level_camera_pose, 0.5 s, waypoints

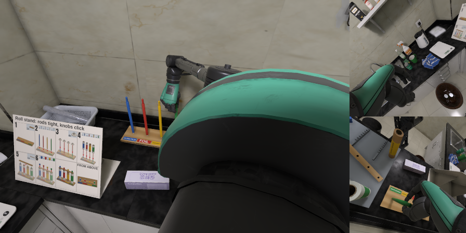R 6 482 669, 14 94 32, -37 35 -86, 3, tips 14 33 124, 16 59 125, 7 44 70, -10 40 62, -21 39 56. L -479 253 -180, 1 100 -1, 95 -1 -32, 30, tips 15 -24 125, 24 -69 126, 6 -69 126, -10 -41 66, -21 -39 59. Base. Head -63 38. Camera 1506, 0 62 78, 100 0 0
R501620417514594532463535414003t500500500i500500500m500500500r500500500l500500500 L380563205501600499595499468030t500500500i500500500m500500500r500500500l500500500 B500500500 E500500

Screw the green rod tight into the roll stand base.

R501621418535594501406535500000t503511497i501491497m500500495r500501495l500500496 Li500501500l500500499 E505500
